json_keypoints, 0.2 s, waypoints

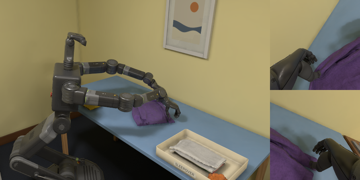R 746 -142 821, 5 0 -100, 100 -5 5, 34, tips 15 22 124, 21 71 125, 4 71 125, -12 72 122, -28 74 109. L 754 121 822, 5 0 -100, -100 5 -5, 36, tips 15 -21 125, 21 -72 125, 4 -73 125, -12 -73 122, -28 -75 109. Base. Camera 61 -1656 1721, 24 89 -40, 97 -24 3
{"right": {"points": [740.0, -141.6, 941.1, 719.3, -140.2, 819.8, 773.4, -143.0, 822.7], "thumb": [14.7, 22.1, 124.5], "index": [21.1, 71.2, 125.3], "middle": [4.1, 71.4, 125.4], "ring": [-12.1, 72.2, 121.6], "little": [-28.0, 74.2, 109.2]}, "left": {"points": [747.4, 121.2, 941.5, 725.7, 122.6, 820.2, 781.5, 119.7, 823.1], "thumb": [14.5, -21.3, 124.8], "index": [21.0, -72.1, 125.5], "middle": [4.2, -72.6, 125.2], "ring": [-12.1, -73.4, 122.0], "little": [-27.8, -74.8, 109.1]}, "base": [0.0, 0.0, 0.000]}

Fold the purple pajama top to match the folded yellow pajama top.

{"right": {"points": [743.4, -141.3, 921.9, 721.4, -139.6, 800.8, 775.5, -142.5, 803.1], "thumb": [14.9, 22.5, 124.5], "index": [21.1, 70.8, 125.3], "middle": [4.1, 71.0, 125.3], "ring": [-12.0, 71.7, 121.6], "little": [-27.9, 74.4, 109.3]}, "left": {"points": [751.3, 119.8, 922.3, 727.9, 121.0, 801.3, 783.9, 118.1, 803.5], "thumb": [14.7, -21.3, 124.8], "index": [21.0, -72.2, 125.5], "middle": [4.2, -72.6, 125.1]}, "base": [0.1, 0.0, 0.000]}
